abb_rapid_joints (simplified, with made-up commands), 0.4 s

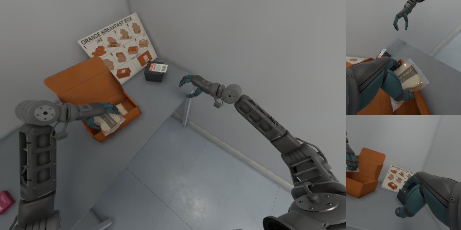R joints 7 51 -8 110 81 -30 -11, 583 -259 944, 44 50 -75, 75 25 61, 50, tips 15 14 124, 21 79 125, 4 79 126, -13 80 121. L joints 43 25 -24 95 62 -93 -36, 575 151 936, 6 4 -100, -34 94 2, 87, tips 20 -14 125, 21 -116 119, 4 -115 120, -12 -115 117. Torso joints 288. Base. Camera 220 -27 1435, 45 -20 -87, -41 -91 0
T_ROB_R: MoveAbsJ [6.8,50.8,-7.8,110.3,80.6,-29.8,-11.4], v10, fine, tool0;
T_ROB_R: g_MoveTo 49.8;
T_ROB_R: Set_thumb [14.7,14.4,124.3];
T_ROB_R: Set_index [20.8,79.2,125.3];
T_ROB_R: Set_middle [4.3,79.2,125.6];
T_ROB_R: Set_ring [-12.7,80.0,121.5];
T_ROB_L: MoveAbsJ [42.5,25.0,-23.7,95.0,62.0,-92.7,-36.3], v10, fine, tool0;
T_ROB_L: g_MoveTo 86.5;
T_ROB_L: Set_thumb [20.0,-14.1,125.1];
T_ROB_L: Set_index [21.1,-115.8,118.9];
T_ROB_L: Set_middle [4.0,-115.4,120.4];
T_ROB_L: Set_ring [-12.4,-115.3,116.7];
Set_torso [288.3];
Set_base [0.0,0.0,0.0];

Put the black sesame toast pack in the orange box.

T_ROB_R: MoveAbsJ [6.8,50.8,-7.8,110.3,80.8,-29.8,-11.5], v10, fine, tool0;
T_ROB_R: g_MoveTo 49.9;
T_ROB_R: Set_thumb [14.7,14.5,124.3];
T_ROB_R: Set_index [20.9,79.4,125.3];
T_ROB_R: Set_middle [4.3,79.0,125.6];
T_ROB_R: Set_ring [-12.8,80.5,121.9];
T_ROB_L: MoveAbsJ [50.6,18.1,-27.8,79.6,59.0,-88.6,-40.6], v200, fine, tool0;
T_ROB_L: g_MoveTo 71.8;
T_ROB_L: Set_thumb [20.1,-17.6,124.2];
T_ROB_L: Set_index [21.4,-114.0,119.0];
T_ROB_L: Set_middle [4.0,-114.7,120.7];
T_ROB_L: Set_ring [-12.5,-114.5,117.1];
Set_base [0.1,0.0,0.0];
